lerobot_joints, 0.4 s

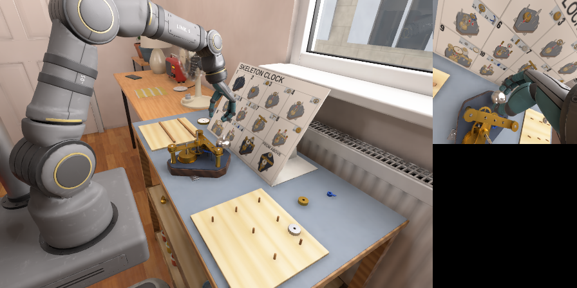R joints -34 21 -13 88 -9 62 44, 481 159 143, -37 6 -93, 87 -32 -37, 29, tips 13 18 105, 20 60 105, 5 61 105. Torso joints 450. Base. Camera 154 -435 428, 41 76 -50, 88 -47 1
{"j1.pos": -33.9, "j2.pos": 20.9, "j3.pos": -13.4, "j4.pos": 88.2, "j5.pos": -9.0, "j6.pos": 62.3, "j7.pos": 43.7, "grip.pos": 36, "thumb_x.pos": 12.6, "thumb_y.pos": 18.3, "thumb_z.pos": 104.7, "index_x.pos": 19.8, "index_y.pos": 59.7, "index_z.pos": 105.3, "middle_x.pos": 5.3, "middle_y.pos": 60.8, "middle_z.pos": 104.9, "t1.pos": 449.8, "forward.pos": 0.0, "left.pos": 0.0, "turn_left.pos": 0.0}

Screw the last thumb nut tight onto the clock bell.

{"j1.pos": -3.7, "j2.pos": 17.1, "j3.pos": -5.7, "j4.pos": 92.7, "j5.pos": 9.2, "j6.pos": 53.5, "j7.pos": -1.1, "grip.pos": 36, "thumb_x.pos": 12.8, "thumb_y.pos": 18.5, "thumb_z.pos": 104.7, "index_x.pos": 19.8, "index_y.pos": 59.8, "index_z.pos": 105.3, "middle_x.pos": 5.4, "middle_y.pos": 61.2, "middle_z.pos": 104.9, "t1.pos": 450.1, "forward.pos": 0.0, "left.pos": 0.0, "turn_left.pos": 0.0}
